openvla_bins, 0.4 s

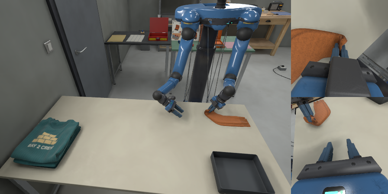R 267 124 1208, 79 61 5, -39 57 -72, 45. L 507 105 1259, -33 66 68, -49 -73 47, 9. Base. Camera 907, -3 -79 -62

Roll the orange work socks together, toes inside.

128 128 128 128 128 128 123 131 130 121 176 106 149 14 128 128 128
